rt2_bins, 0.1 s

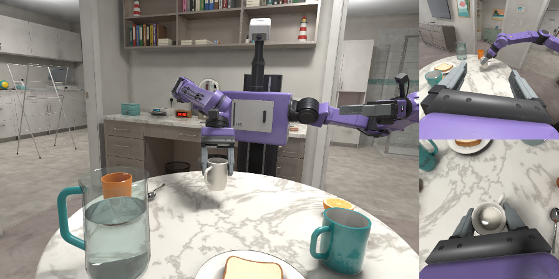R 698 35 100, 52 23 -82, 40 -91 0, 61. L 481 378 271, 46 -88 -7, -89 -45 -9, 94. Camera 1338 255 329, -91 -35 -21, -36 93 3

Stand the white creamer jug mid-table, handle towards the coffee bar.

0 126 129 128 127 127 143 116 128 128 128 128 128 128 0
